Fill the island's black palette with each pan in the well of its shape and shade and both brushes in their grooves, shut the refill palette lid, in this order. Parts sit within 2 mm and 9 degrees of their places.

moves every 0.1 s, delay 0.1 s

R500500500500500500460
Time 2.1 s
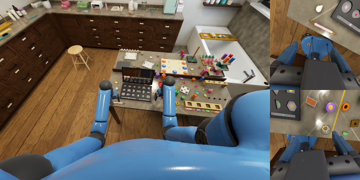C557 R556682348500600500599500517094e552648272 L455683341500600500598500517094e447645265

R504501499500501500460
R511502497500502500460
R524504493501504500500
R536506489503507500460
R545509487503510499472
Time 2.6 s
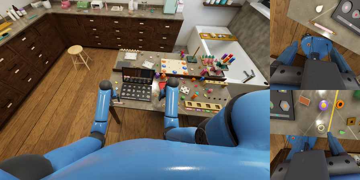C557 R564684346500600501599500512060e553648271 L455683341500600500598500517094e447645265

R551510486502513499500
R551509486500513500500
R547509487497512500500
R537507490497509500500
R525505493498505500500
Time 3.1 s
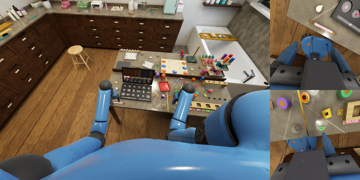C557 R589689339500600501599500490039e556649268 L455683341500600500598500517094e447645265

R514502496
hold
hold
R500500500
hold
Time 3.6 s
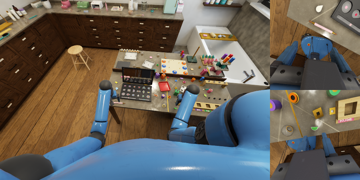C557 R595690337500600500599500487039e557649269 L455683341500600500598500517094e447645265

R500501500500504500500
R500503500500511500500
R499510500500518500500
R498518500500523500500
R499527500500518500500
